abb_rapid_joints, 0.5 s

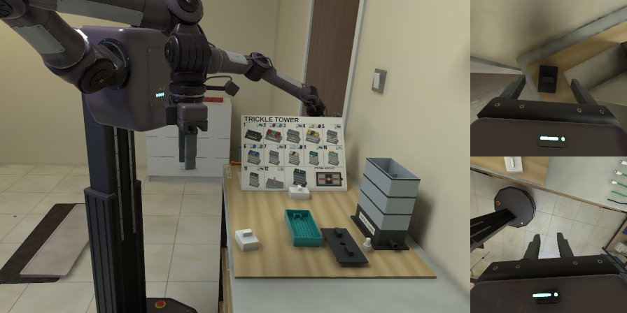R joints 149 56 -133 126 -81 30 100, 382 -257 337, 0 -1 -100, 77 -64 0, 34. L joints 76 72 -116 38 -33 34 80, 465 730 87, 41 1 -91, 2 -100 0, 94. Torso joints 853. Base. Camera 765 -803 584, -42 84 -34, 88 46 5
T_ROB_R: MoveAbsJ [149.3,55.7,-132.8,125.9,-80.9,29.6,100.1], vmax, fine, tool0;
T_ROB_R: g_MoveTo 33.9;
T_ROB_L: MoveAbsJ [76.2,72.2,-116.3,38.3,-32.9,34.3,79.7], vmax, fine, tool0;
T_ROB_L: g_MoveTo 93.6;
Set_torso [852.9];
Set_base [0.0,0.0,0.0];

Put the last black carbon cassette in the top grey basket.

T_ROB_R: MoveAbsJ [149.3,55.7,-132.8,126.0,-80.9,29.6,100.1], vmax, fine, tool0;
T_ROB_L: MoveAbsJ [67.5,68.0,-113.8,32.5,-26.4,37.2,83.5], vmax, fine, tool0;
T_ROB_L: g_MoveTo 45.9;
Set_base [-0.1,0.2,0.0];
